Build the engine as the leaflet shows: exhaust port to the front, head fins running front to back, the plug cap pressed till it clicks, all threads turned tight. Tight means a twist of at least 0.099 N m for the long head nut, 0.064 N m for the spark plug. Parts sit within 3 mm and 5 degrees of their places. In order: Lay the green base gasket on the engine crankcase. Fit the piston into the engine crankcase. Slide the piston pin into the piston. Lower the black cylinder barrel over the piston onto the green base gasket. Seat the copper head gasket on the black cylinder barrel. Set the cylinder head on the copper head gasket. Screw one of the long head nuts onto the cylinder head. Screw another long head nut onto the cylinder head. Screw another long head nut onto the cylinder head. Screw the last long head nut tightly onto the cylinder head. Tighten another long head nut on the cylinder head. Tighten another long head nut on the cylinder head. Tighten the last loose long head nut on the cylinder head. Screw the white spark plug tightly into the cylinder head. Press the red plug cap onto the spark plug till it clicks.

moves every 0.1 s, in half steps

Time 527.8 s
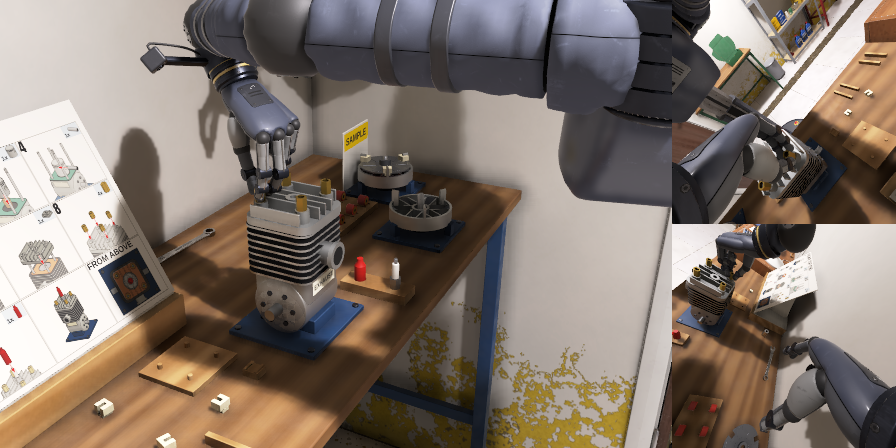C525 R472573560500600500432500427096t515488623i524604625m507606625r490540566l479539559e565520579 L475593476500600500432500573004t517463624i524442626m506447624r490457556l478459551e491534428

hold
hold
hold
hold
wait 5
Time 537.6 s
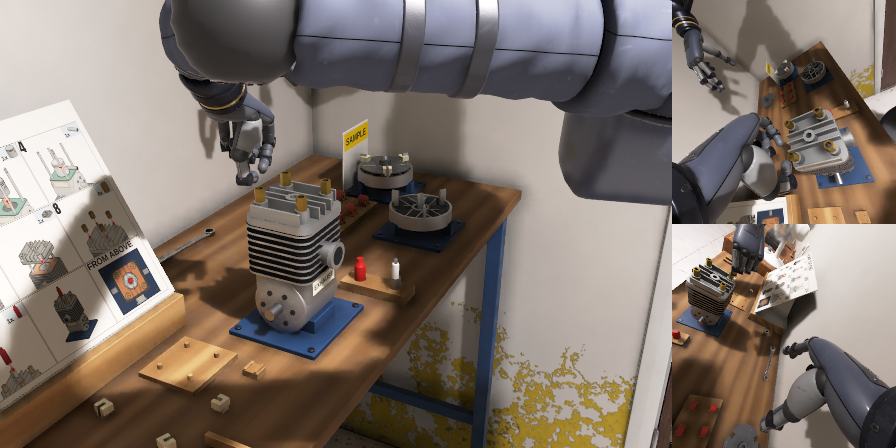C525 R472573560500600500432500427096t515488623i524604625m507606625r490540566l479539559e565520579 L474590476500600500477500403013t517473606i518433608m506457574r490460566l479461560e486523379

L500518500500502500500
L500526500502504501500
L500528500502504501500
L500524500
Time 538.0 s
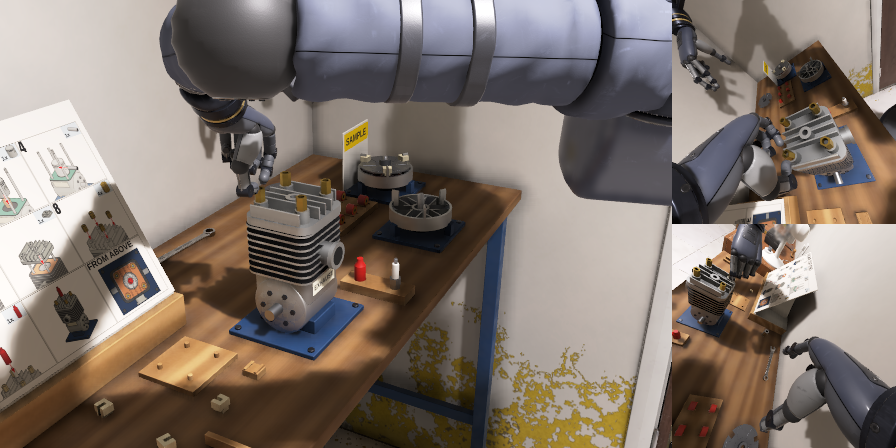C525 R472573560500600500432500427096t515488623i524604625m507606625r490540566l479539559e565520579 L474594476500600501475501403013t517473606i518433608m506457574r490460566l479461560e486527379

L502518501
hold
L500504500
hold
hold
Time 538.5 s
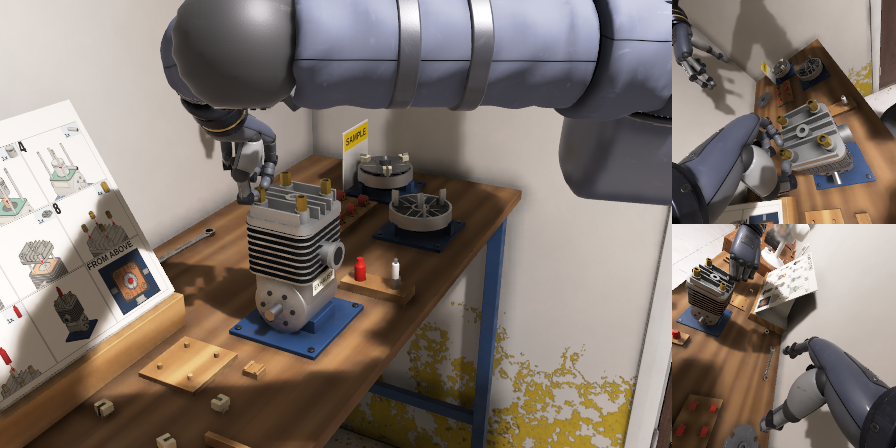C525 R472573560500600500432500427096t515488623i524604625m507606625r490540566l479539559e565520579 L474596476500600501475501403013t517473606i518433608m506457574r490460566l479461560e485528380

hold
Lt500496500i500505500
Lt500495500
Li500505500
Li501506500
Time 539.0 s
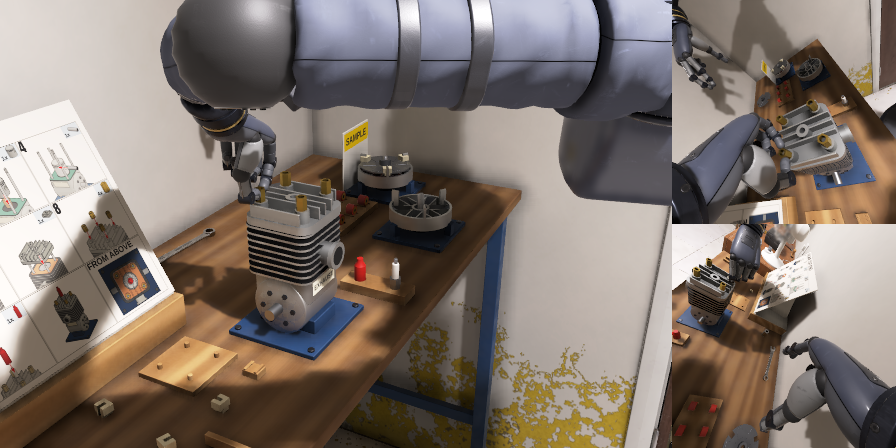C525 R472573560500600500432500427096t515488623i524604625m507606625r490540566l479539559e565520579 L474596476500600501475501403006t517468606i518438608m506457574r490460566l479461560e485528380

Li501506500
Lt500499500i501506499
Lt500497500i500501499
Lt500496500i500500499
Lt501494497i501508496m500500499r500499499l500500499
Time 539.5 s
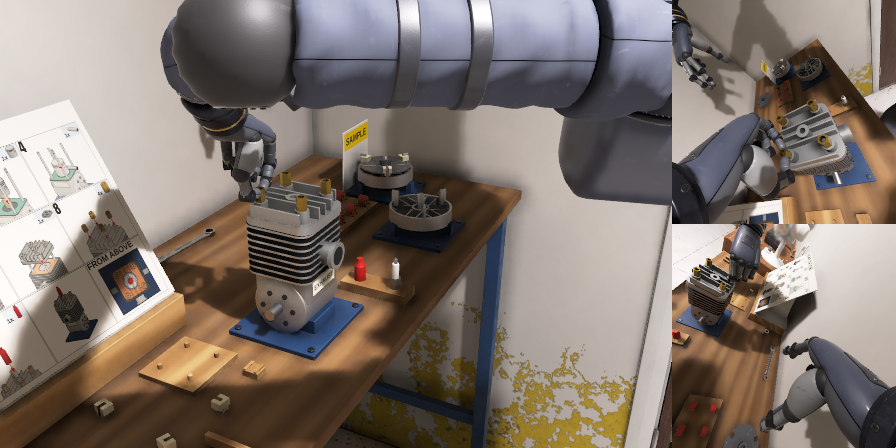C525 R472573560500600500432500427096t515488623i524604625m507606625r490540566l479539559e565520579 L474596476500600500475500403002t517466607i518441608m506457574r490460566l479461560e485528380

Lt502488492i503515491m500500497r500500497l500500497
L500502500500502500500t503483489i505520487l501500497
L501502498498516499500m500500497r500500497
L501500498498532499500t502482489i504520487m500500497r500500497l501499498e497510518
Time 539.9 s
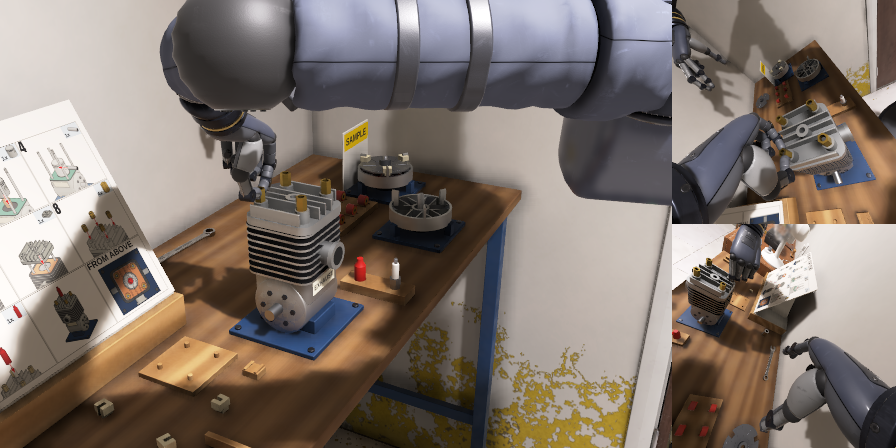C525 R472573560500600500432500427096t515488623i524604625m507606625r490540566l479539559e565520579 L474596476500600500470500405001t518465606i518442608m506457571r490460563l479461557e485529381

L501502498500538500500m500500497r500500497l500500498
L502502499500540500500m500500497r500500497l500500498
L502502499500540500500i504520486m500500497r500500497l500500498
L503502497500540500500
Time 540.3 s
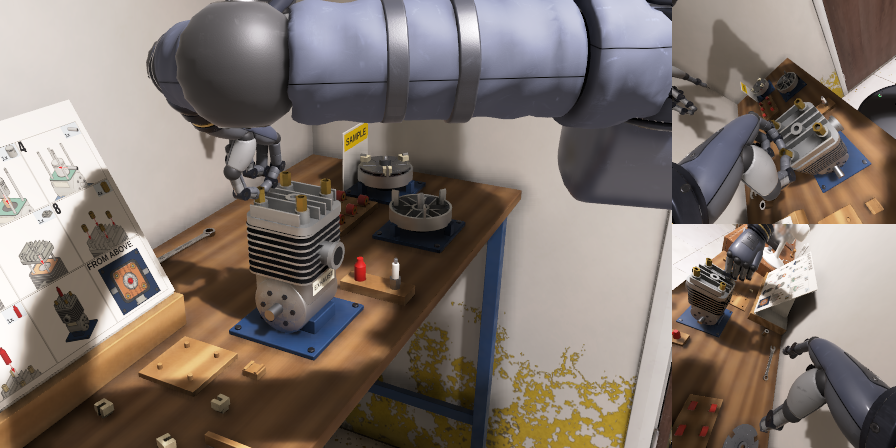C525 R472573560500600500432500427096t515488623i524604625m507606625r490540566l479539559e565521579 L474596477500600500444500417001t519465606i519442609m506457567r490460560l479460554e484534386

L503502497500538500500m500500497r500499498l500499498
L503502497500538500500e496500536
L501502496499540502500
L501502496499540502500m500499499r499499499l500499499
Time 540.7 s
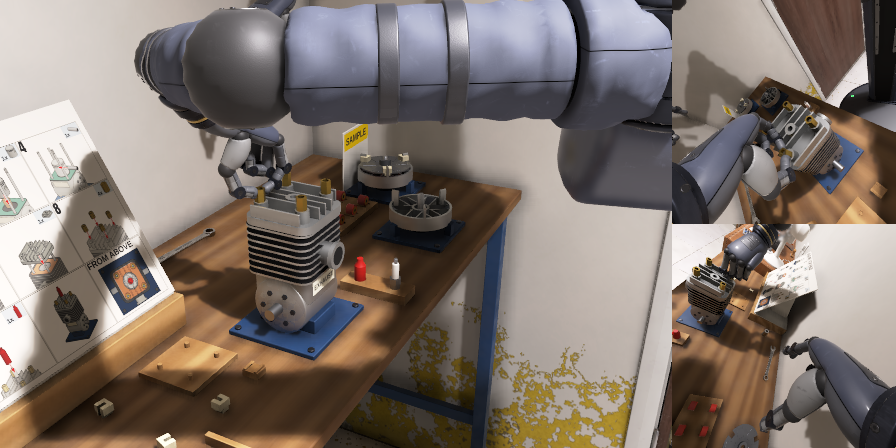C525 R472574560500600500432500427096t515488623i524604625m507606625r490540566l479539559e565521579 L474596477500600500423500436001t519465606i518442609m506457564r491459558l479459552e484535393

L501502496498540499500
L501502496498536499500
L501502496500524500500m500499499r500499499
hold
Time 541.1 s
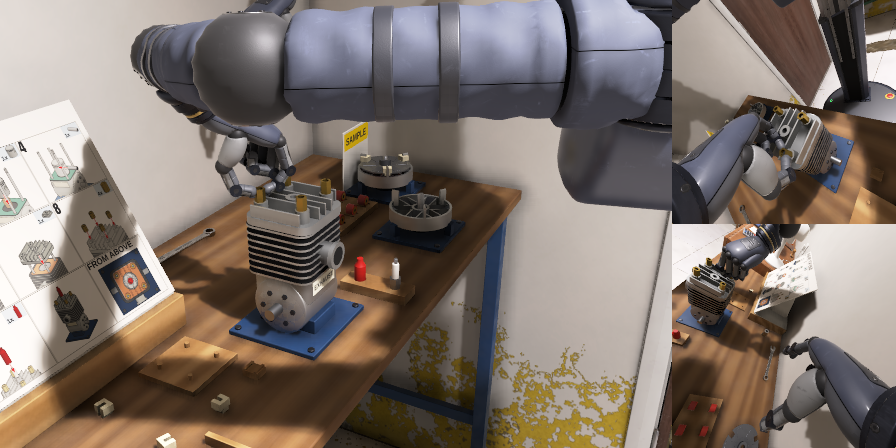C525 R472574560500600500432500427096t515488623i524604625m507606625r490540566l479539559e565521579 L475596477500600500410500456002t519465606i518442609m506455563r490458557l478458552e484537400

hold
hold
hold
hold
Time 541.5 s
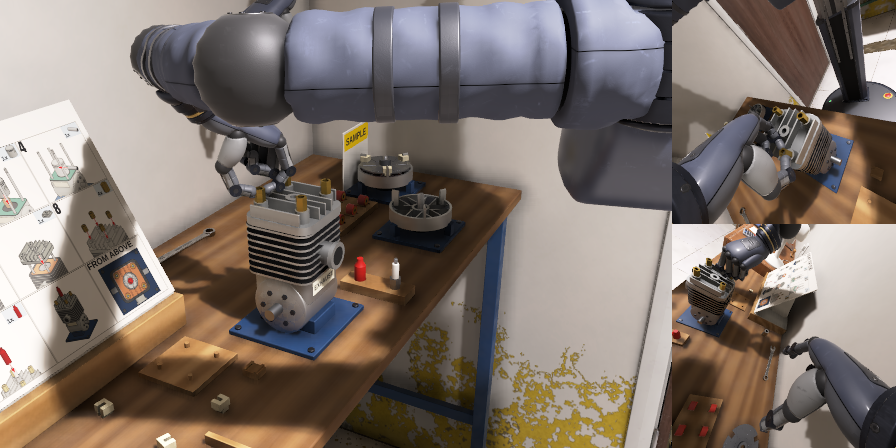C525 R472574560500600500432500427096t515488623i524604625m507606625r490540566l479539559e565521579 L475596477500600500410500457002t519465606i518442609m506455563r490458556l478458551e484537400

hold
hold
hold
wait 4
Lt500482488r500499499l500500499
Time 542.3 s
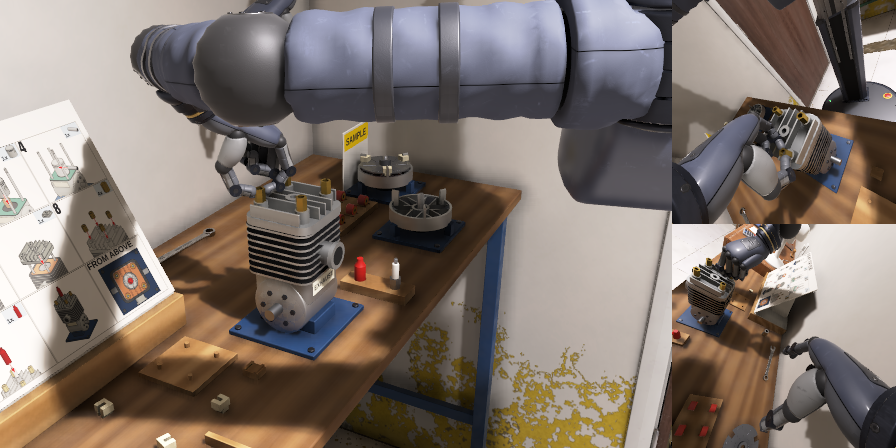C525 R472574560500600500432500427096t515488623i524604625m507606625r490540566l479539559e565521579 L475596477500600500410500457002t519465606i518442609m506455563r490458556l478458551e484537400

hold
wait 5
Lt500489494i503513492
Lt500498499i501503499
Lt500501500i500499500
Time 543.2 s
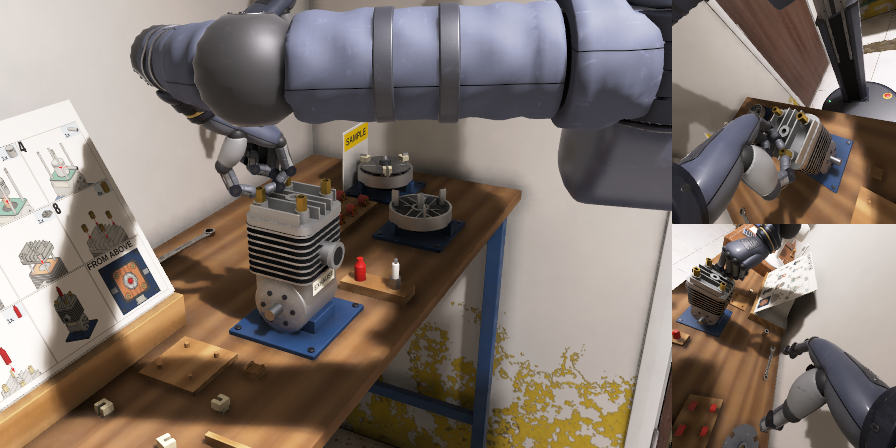C525 R472573560500600500432500427096t515488623i524604625m507606625r490540566l479539559e565521579 L475596477500600500409500458002t518466606i518442609m506455563r490457556l478458551e484537400

Lt500503500i500497500
Lt500504501i499496500
Lt500506500i499493499m500501502r500501501l500501501
Li499493499m500501506r500501502l501503503
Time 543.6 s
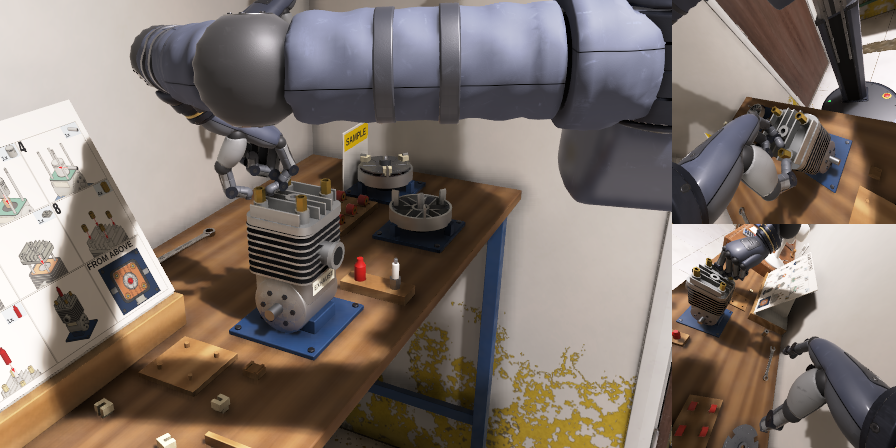C525 R472573560500600500432500427096t515488623i524604625m507606625r490540566l479539559e565521579 L475596476500600500410500457011t518471607i517436609m506456564r490458556l478459551e484537400

Li500496499r500502506l500501504
Lt499501500m500500506r500501504l501501503
Lm500500506l501500505
L500502500500496500500r500500502
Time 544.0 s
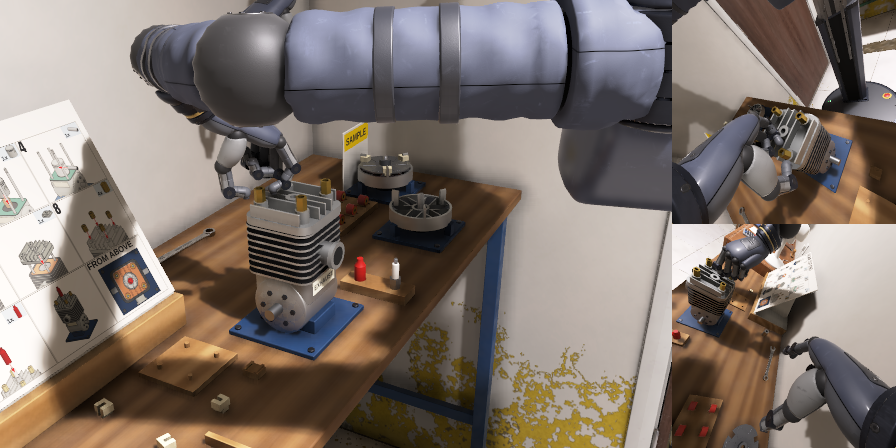C525 R472573560500600500432500427096t515488623i524604625m507606625r490540566l479539559e565521579 L475596476500600500410500457013t517473607i518433608m506456572r490459561l479461556e484537400

L501502498500484500500m500500503l500500504
L501502498500470500500r500500502l500500502e499488467
L499502498500454500500r500500502
L499502498500440500500r500500502
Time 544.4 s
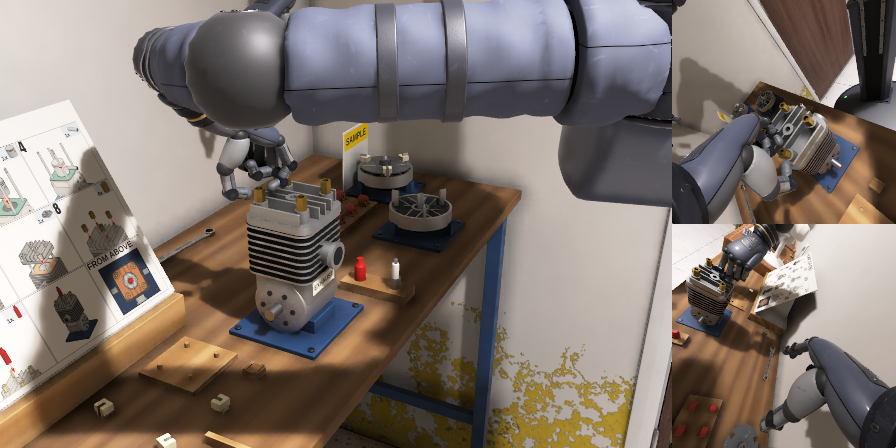C525 R472573560500600500432500427096t515488623i524604625m507606625r490540566l479539559e565520579 L474596476500600500424500434014t517473607i518433608m506456574r490459564l478461559e484536394

L501504498500436500500r500500502e501476440
L500500500500436500500r500500502
L498500499500436500500
L501502498502436501500e506458460
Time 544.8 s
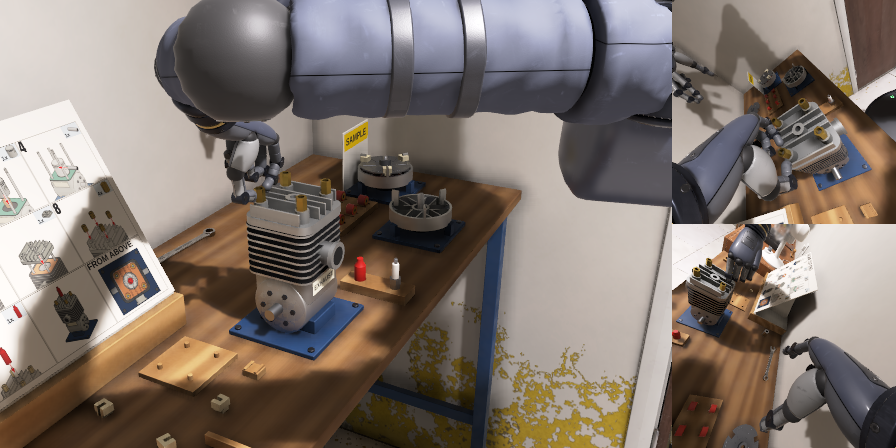C525 R472573560500600500432500427096t515488623i524604625m507606625r490540566l479539559e565520579 L474596476500600499464499407014t517473607i518433608m506456574r490459566l479461559e485531383

L501502498502436501500
L500500500500442500500
L500500500500454500500e508440500
L500502500500470500500
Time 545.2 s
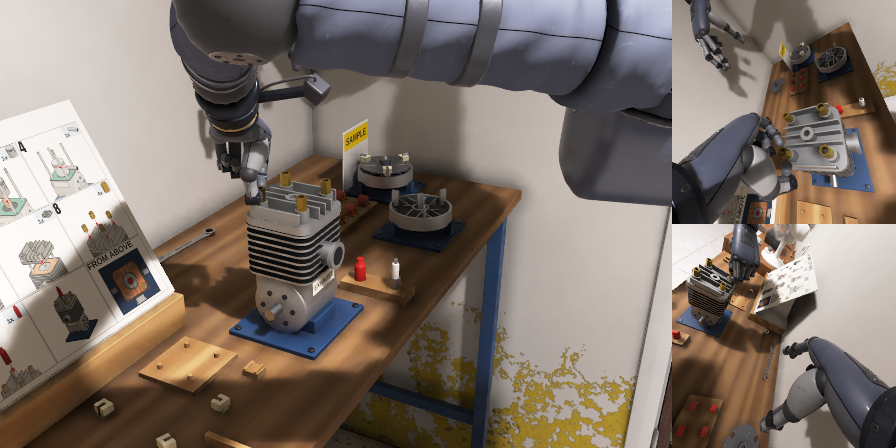C525 R472573560500600500432500427096t515488623i524604625m507606625r490540566l479539559e565520579 L474596476500600500501500400014t517473607i518433608m506456574r490459566l479461559e486520380

L500502500
L500502500500496500500
hold
hold
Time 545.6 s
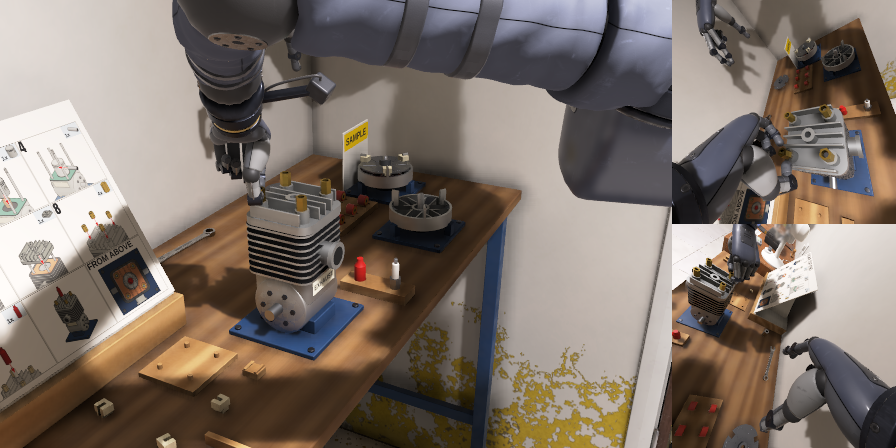C525 R472573560500600500432500427096t515488623i524604625m507606625r490540566l479539559e565520579 L474596476500600500505500400014t517473607i518433608m506456574r490459566l479461559e487517380

hold
Lt500495500i500505500
hold
Li500505500
Lt500498500i501505500
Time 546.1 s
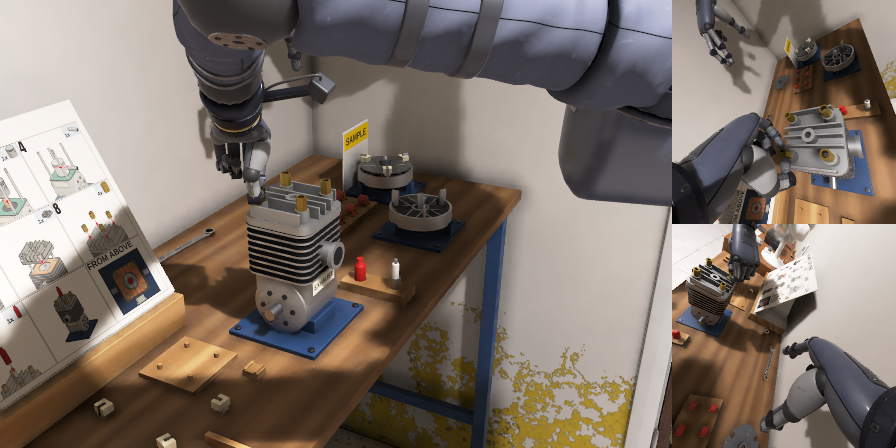C525 R472573560500600500432500427096t515488623i524604625m507606625r490540566l479539559e565520579 L474596476500600500505500400007t517469607i518437608m506456574r490459566l479461559e487517380

Li501505500
L500502500t500498500i500505500
Lt500497500i500500499
Lt500497500
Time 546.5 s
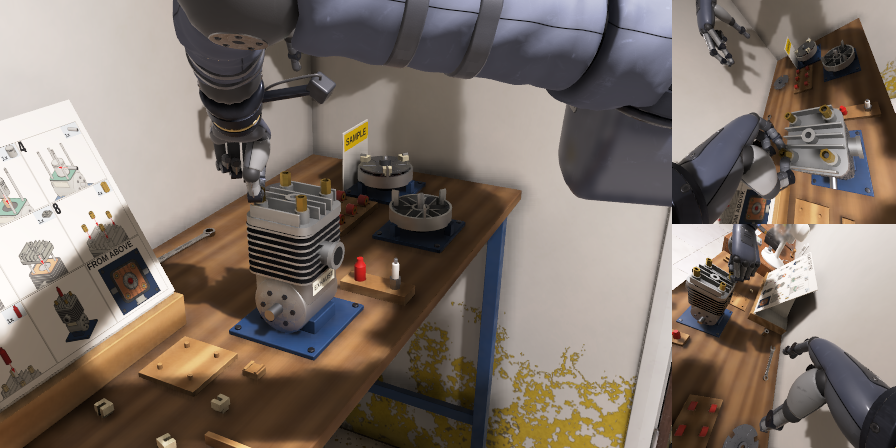C525 R472573560500600500432500427096t515488623i524604625m507606625r490540566l479539559e565520579 L474596476500600500505500400003t517467607i518441609m506456574r490459566l479461559e487517380

Lt501496497i501507496
Lt502489493i503514493m500500497r500500497l500500498
Lt502483489i504520488l501500497
Lm500500497r500500497
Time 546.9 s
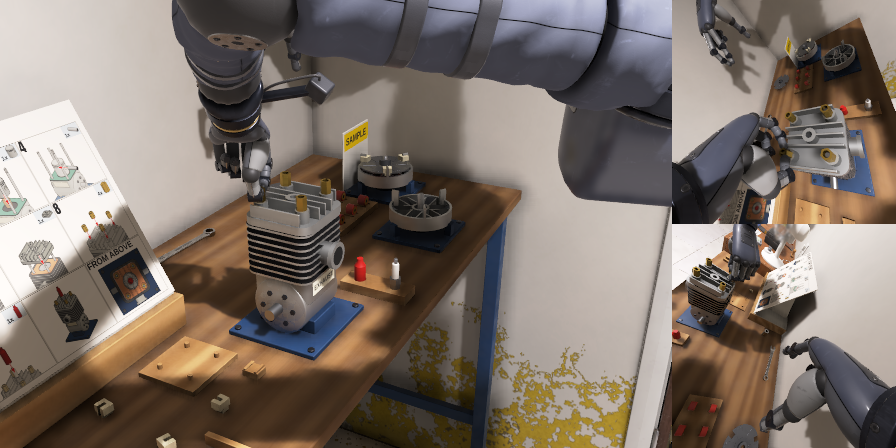C525 R472574560500600500432500427096t515488623i524604625m507606625r490540566l479539559e565520579 L474596476500600500505500400001t518465606i523442608m506456572r490459564l479461557e487517380

L502502499500506500500t502482489i500519487m500500497r500500497l501499498
L498502499500520500500m500500497l501500498
L496502499501532498500m500500497r500500497l500500498e496538493
L498502499501538498500m500500497r500500497l500500498
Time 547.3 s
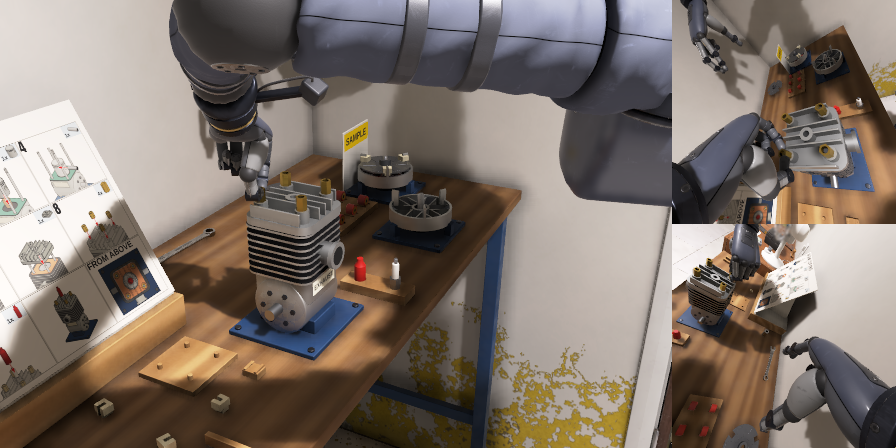C525 R473573560500600500432500427096t515488623i524604625m507606625r490540566l479539559e565520579 L474596476500600500492500400001t517465606i518442608m506456568r490459561l479460555e486522380

L498502499500540500500
L500504500500538500500m500500497r500499497l500499498
L500504500500538500500
L501504498500540500500
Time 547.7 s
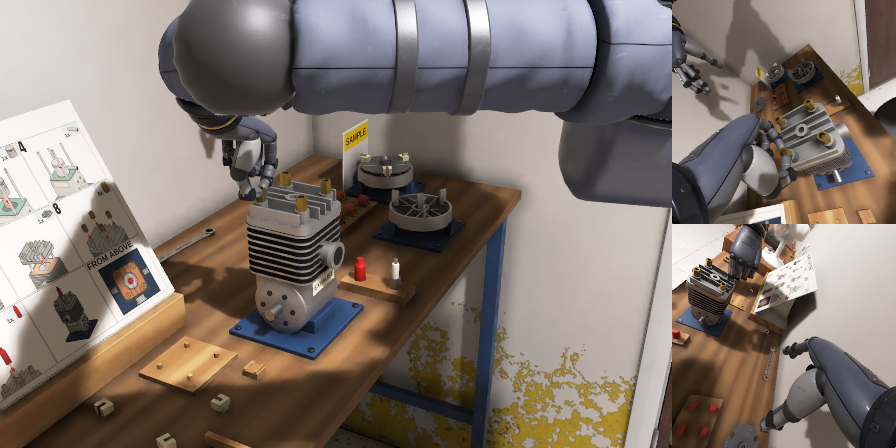C525 R472573560500600500432500427096t515488623i524604625m507606625r490540566l479539559e565521579 L474596476500600500464500407002t520466606i518442609m506456565r491459557l479460552e485530382

L501504498500540500500m500499498r499499499l500499499e496516524
L502504499500538500500
L503504497500538500500
L503504497500538500500
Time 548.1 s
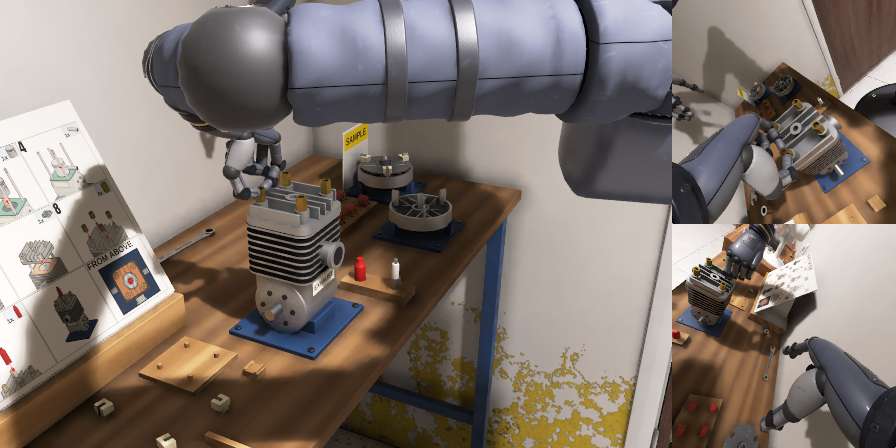C525 R472574560500600500432500427096t515488623i524604625m507606625r490540566l479539559e565520579 L474596477500600501439501420003t522466606i518441609m506455563r490458556l478459551e484535387

L501504496498534499500
hold
Lt497482488r500499499
hold
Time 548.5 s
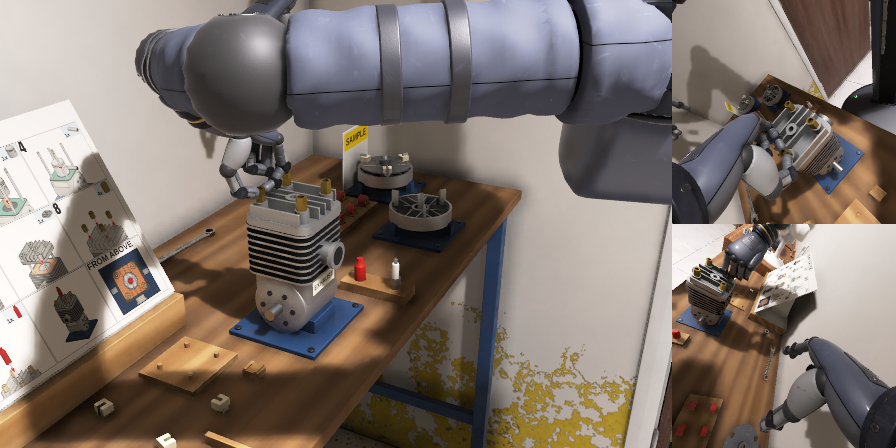C525 R472574560500600500432500427096t515488623i524604625m507606625r490540566l479539559e565520579 L475596477501600500428500430003t522466606i518441609m506455563r490458556l478459551e484536391

hold
L499504498
hold
Lt497482488i505521485
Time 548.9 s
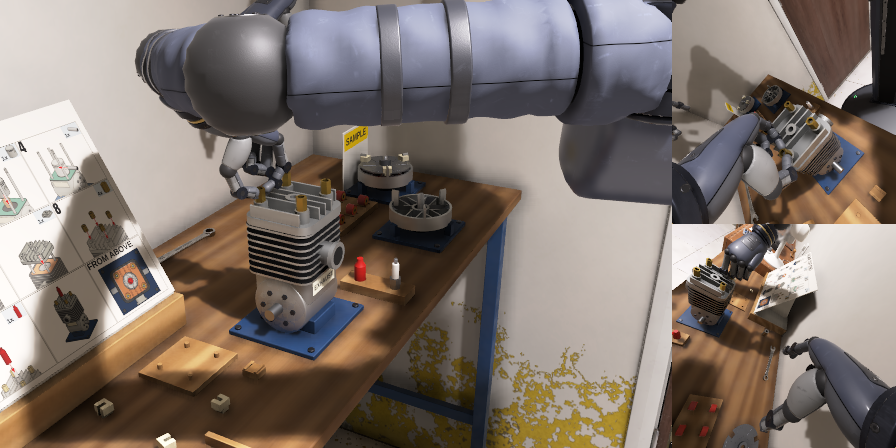C525 R472573560500600500432500427096t515488623i524604625m507606625r490540566l479539559e565520579 L475596477501600500428500430003t521466606i518441609m506455563r490457556l478458551e484536391

hold
hold
hold
hold
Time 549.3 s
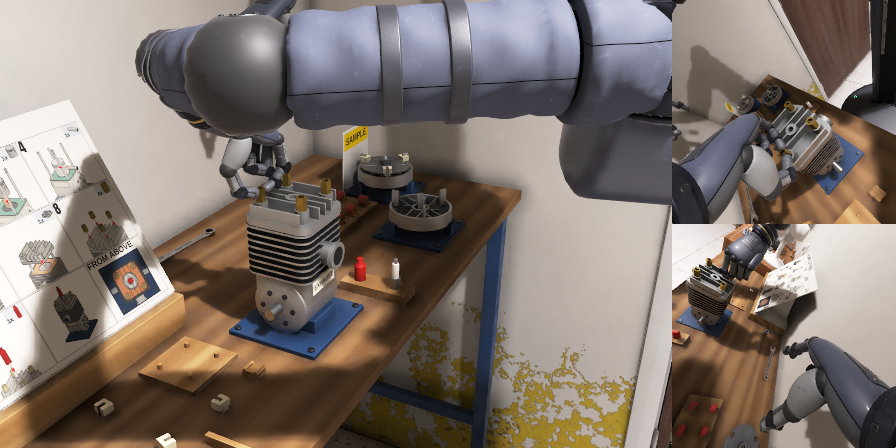C525 R472573560500600500432500427096t515488623i524604625m507606625r490540566l479539559e565520579 L475596477501600500428500430003t521466606i518441609m506455563r490457556l478458551e484536391

hold
hold
hold
hold
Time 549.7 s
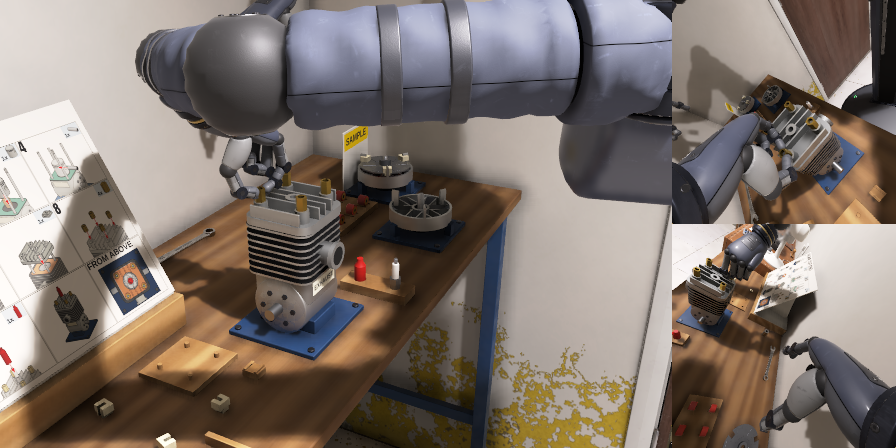C525 R472573560500600500432500427096t515488623i524604625m507606625r490540566l479539559e565520579 L475596477501600500428500430003t521466606i518441609m506455563r490457556l478458551e484536391

hold
Lt497486492i504517489
Lt498495498i501506497
Lt500501500i500499500
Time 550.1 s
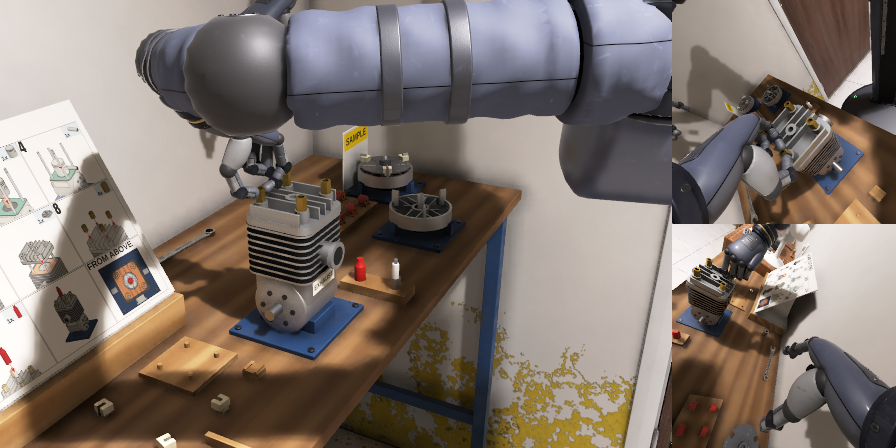C525 R472573560500600500432500427096t515488623i524604625m507606625r490540566l479539559e565520579 L475596476501600500428500430003t521466607i518441609m506455563r490457556l478458551e484536391

Lt501503500i500498500
Lt501504502i500497500
Lt500505501i499496500
L500502500500502500500t498505501i499493499m500501505r500502504l500501502
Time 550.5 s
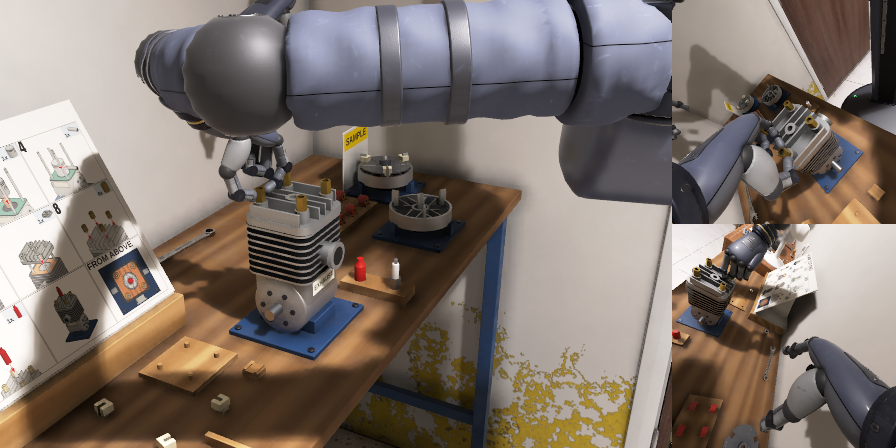C525 R472573560500600500432500427096t515488623i524604625m507606625r490540566l479539559e565520579 L474596476500600500428500430008t522470608i518438609m506455563r490457556l478458551e484536391

Lt497503500m500501506r500501504l500502505
Lt497501499i500497499m500500506r500502507l500501504
Lm500500506
Li500501500m500500505r500501505l501500502
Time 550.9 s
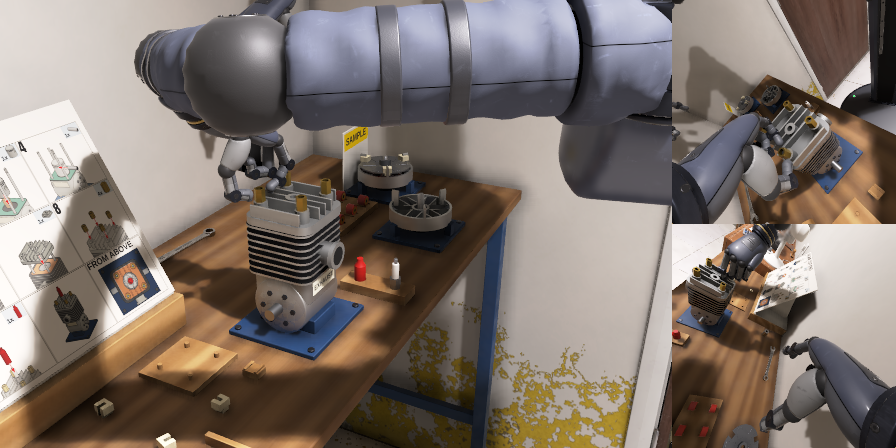C525 R472573560500600500432500427096t515488623i524604625m507606625r490540566l479539559e565520579 L474596476500600500428500431013t518472607i517432608m506456570r490460563l478460556e484536391

Re498498499 L500498500t499500500m500501504r500500502e500486500
L500492500r500500502l500500502
L506482502500496500500m500500501l500500502
L514476504500492500500
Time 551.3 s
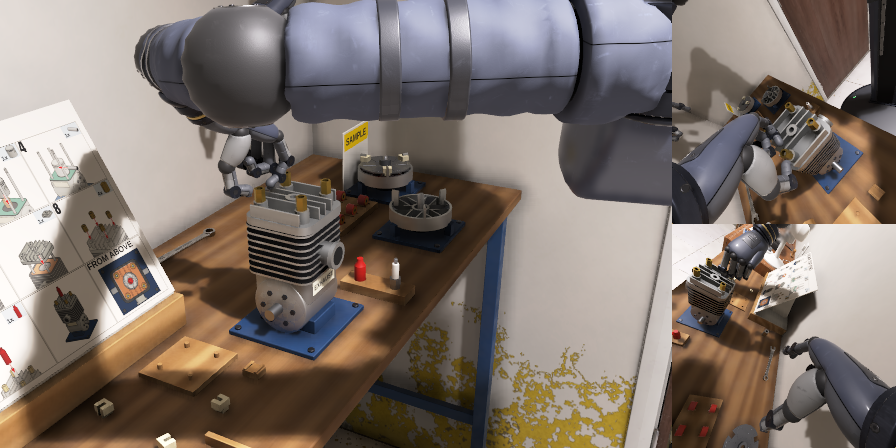C525 R472573560500600500432500427096t515488623i524604625m507606625r490540566l479539559e565520579 L475594476500600500428500430013t517472607i517433608m506457574r490460565l478460558e484534391

L525474507500482500500
L540478513500474500500
L557486517500464500500l501501501e504460470
L569494521500456500500e506448479
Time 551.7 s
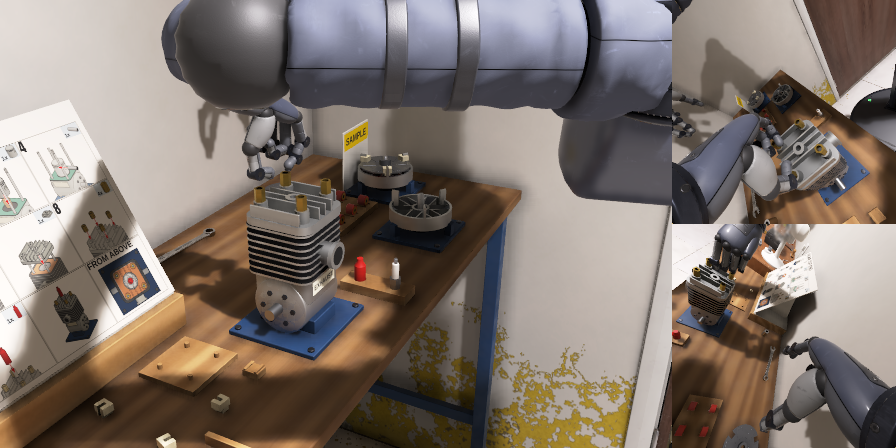C525 R472573560500600500432500427096t515488623i524604625m507606625r490540566l479539559e565520579 L483589479500600500443500418013t517472607i517433608m506457574r490460566l479460559e485528386

L566502518500458500500
L554506514500466500500
L537504510502476501500
L521506506502486499500
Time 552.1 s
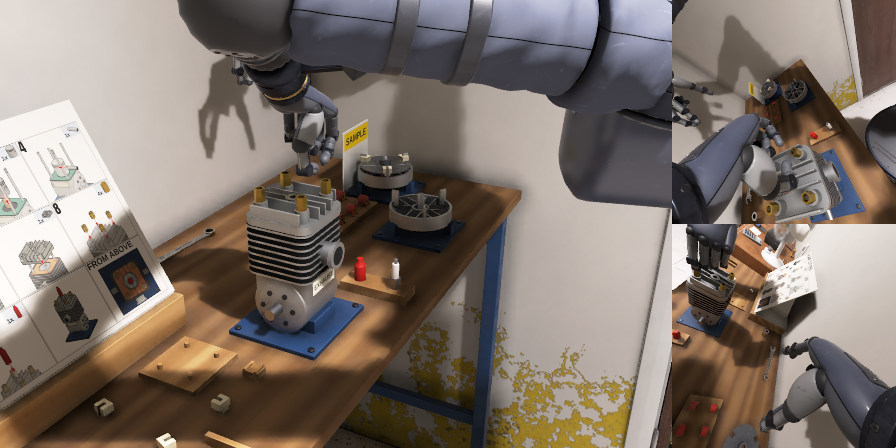C525 R472573560500600500432500427096t515488623i524604625m507606625r490540566l479539559e565521579 L495590482500600500465500406013t517472607i517433608m506457574r490460566l479461560e486519385

L510504501501494498500
hold
L500502500
hold
hold
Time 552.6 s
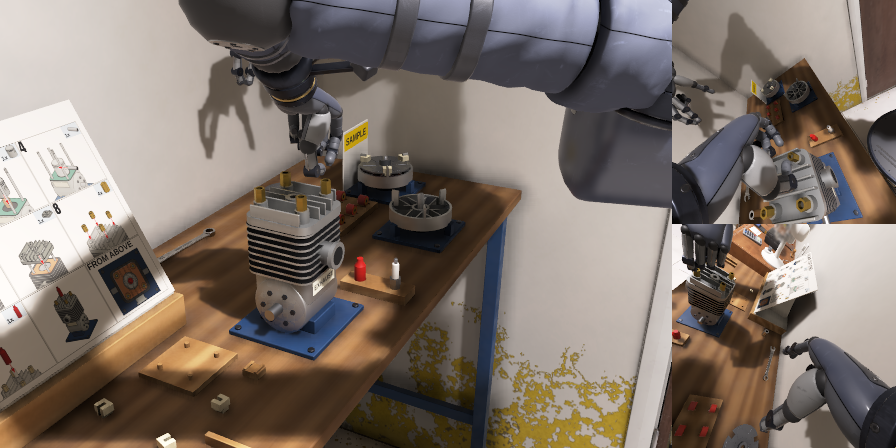C525 R472573560500600500432500427096t515488623i524604625m507606625r490540566l479539559e565521579 L496590483500600500468500405013t517472607i517433608m506457574r490460566l479461560e486518385

hold
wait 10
L500510500
L500518500499498502500
L500526500
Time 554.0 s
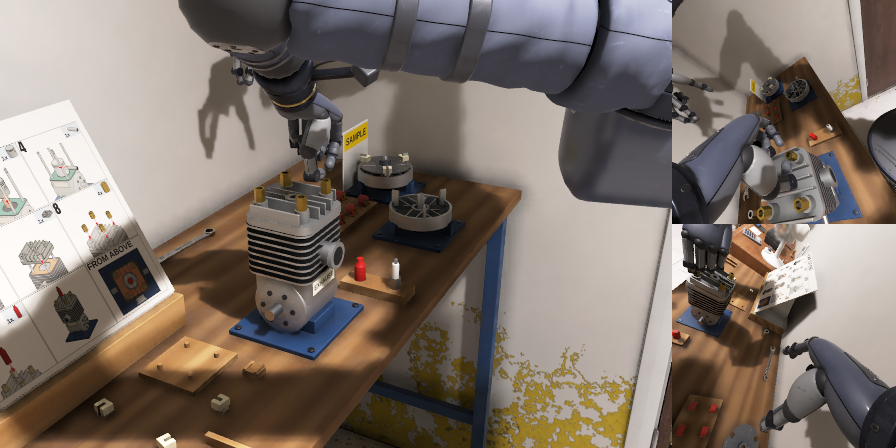C525 R472573560500600500432500427096t515488623i524604625m507606625r490540566l479539559e565521579 L496592483500600500469500405013t517472607i517433608m506457574r490460566l479461560e486519386

L500528500
L500526500
L500518500
L500510500
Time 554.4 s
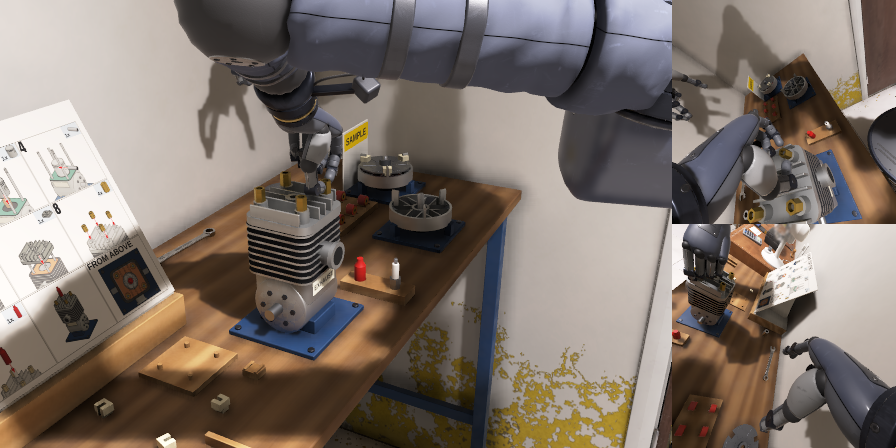C525 R472573560500600500432500427096t515488623i524604625m507606625r490540566l479539559e565521579 L496596483500600500469500405013t517472607i517433608m506457574r490460566l479461560e485521386

hold
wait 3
Lt500495500i501505500
hold
Li501505500
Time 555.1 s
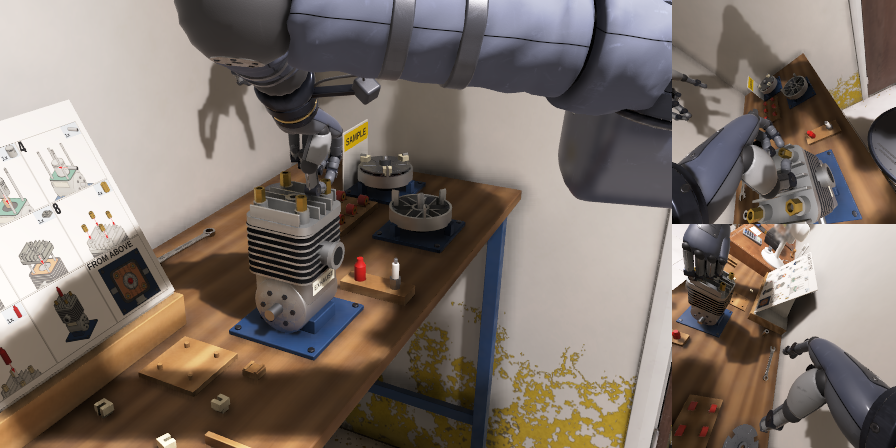C525 R472573560500600500432500427096t515488623i524604625m507606625r490540566l479539559e565521579 L496597483500600500469500405008t517469607i518437608m506457574r490460566l479461560e485522387

Li500505500
Li500505500
Lt500499500i500506500
Lt500497499i500501499
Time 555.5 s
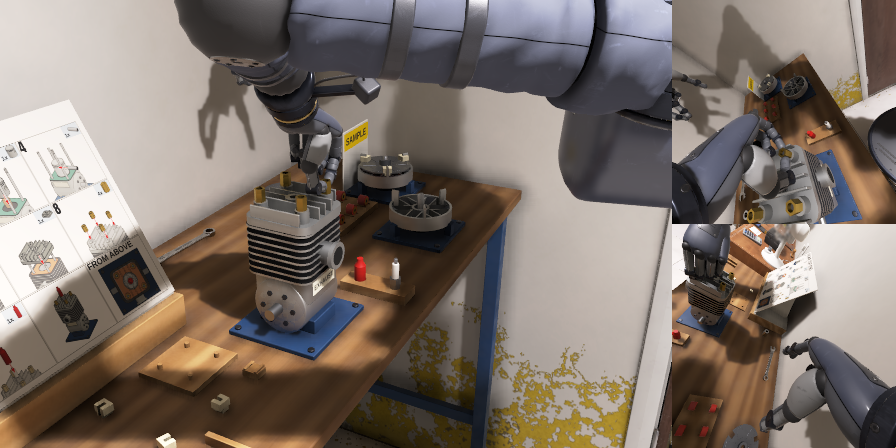C525 R472573560500600500432500427096t515488623i524604625m507606625r490540566l479539559e565521579 L496597483500600500469500405003t517467607i518441609m506457574r490460566l479461560e485522387

Lt500496499
Lt501495497i502507496m500500499r500500499l500500499
Lt502488493i503515492m500500497r500500497l500500498
Lt502482489i504520487l501500497
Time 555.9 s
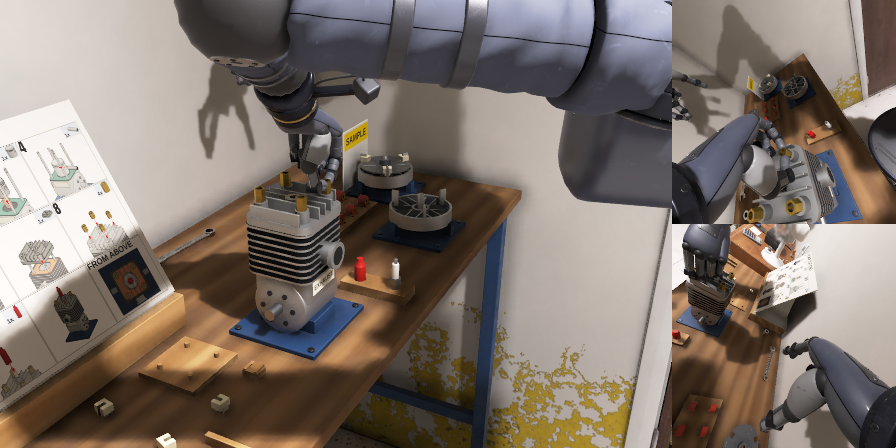C525 R472573560500600500432500427096t515488623i524604625m507606625r490540566l479539559e565521579 L496597483500600500469500405001t518465606i519442608m506456573r490460565l479461559e485522387

Lt502483489m500500497r500500497
L501500498500506500500t502482489i504520487m500500497r500500497l501500497e500498500
L502500499501522498500m500500497r500500497e498518501
L502500499501534498500m500500497r500500497l500500498
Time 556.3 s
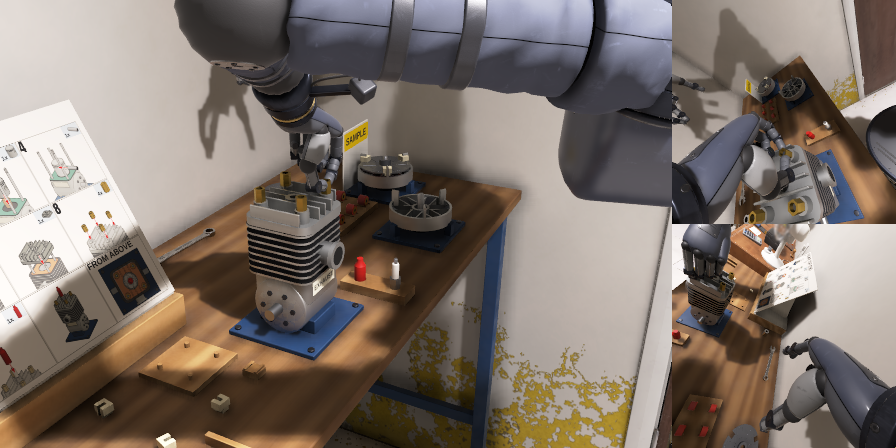C525 R472573560500600500432500427096t515488623i524604625m507606625r490540566l479539559e565520579 L496596483500600500462500407001t518465607i518442609m506456569r490460561l479461555e485523387

L502500499500540500500m500500497r500499497l500500498
L502502499500540500500
L502502499500540500500t501482488m500500497r500499498l500499498
L502500499500540500500e498516522
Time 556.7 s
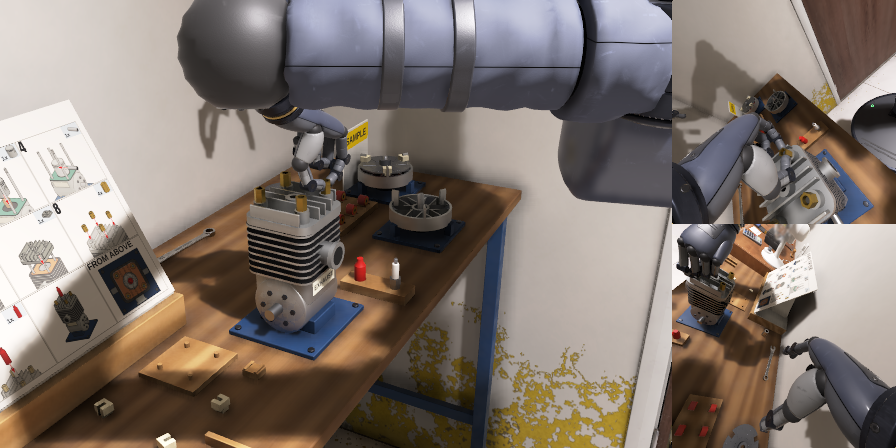C525 R472574560500600500432500427096t515488623i524604625m507606625r490540566l479539559e565520579 L496596483500600500437500422001t519465607i518442609m506456566r490460558l479461553e484531390

L502502499500540500500
L503502497500538500500i505520485m500499498r499499499l500499499
L503502497500538500500
L503502497500540500500e499498533
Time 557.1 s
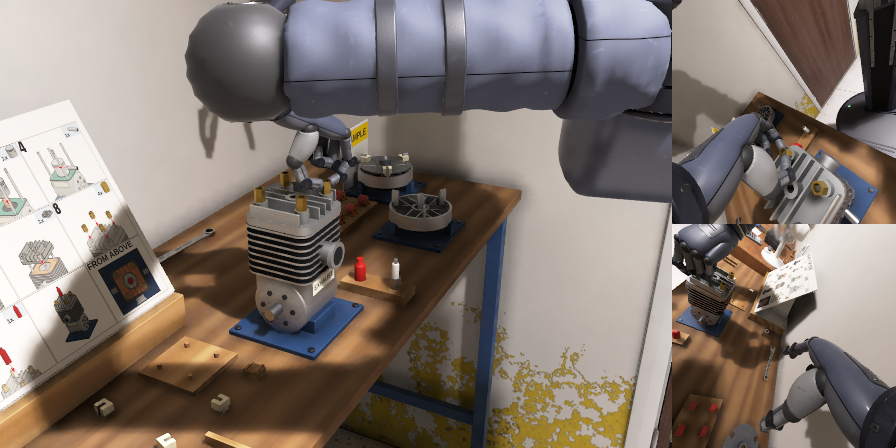C525 R472574560500600500432500427096t515488623i524604625m507606625r490540566l479539559e565520579 L496596483501600500418501443001t519465607i518442609m506455563r490459557l478459552e484535396

L503502497499540502500r500499499l500499499
L501500496498532501500
L501502496498518499500
hold
